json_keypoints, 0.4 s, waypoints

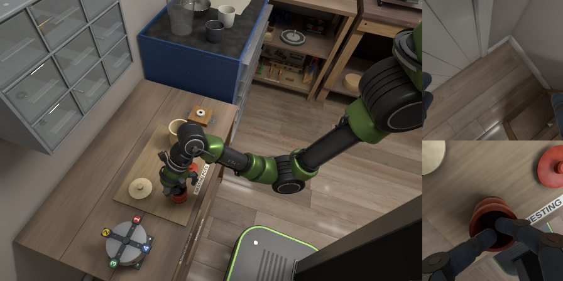R 505 -21 827, -3 -5 -100, -46 -88 6, 19, tips 0 -4 143, 12 12 147, -12 52 147. L 492 645 856, 28 28 -92, 78 -63 4, 126, tips 0 75 145, 12 -74 147, -12 -74 147. Camera 323 274 1572, 17 -57 -81, -93 -37 6
{"right": {"points": [508.8, -14.9, 946.4, 513.9, -3.3, 825.4, 495.8, -38.0, 827.7], "thumb": [0.0, -4.4, 143.4], "index": [11.5, 11.6, 146.6], "middle": [-11.5, 52.3, 146.6]}, "left": {"points": [458.9, 611.1, 965.8, 549.0, 599.2, 858.7, 435.6, 691.2, 852.8], "thumb": [0.0, 75.2, 145.4], "index": [11.5, -74.1, 146.5], "middle": [-11.5, -74.1, 146.5]}}

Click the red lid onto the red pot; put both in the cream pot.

{"right": {"points": [508.6, -15.5, 982.7, 513.8, -3.9, 861.8, 495.6, -38.6, 864.1], "thumb": [0.0, -4.2, 143.4], "index": [11.5, 11.9, 146.7], "middle": [-11.5, 52.4, 146.5]}, "left": {"points": [459.0, 611.1, 965.7, 549.1, 599.3, 858.6, 435.7, 691.2, 852.7]}}
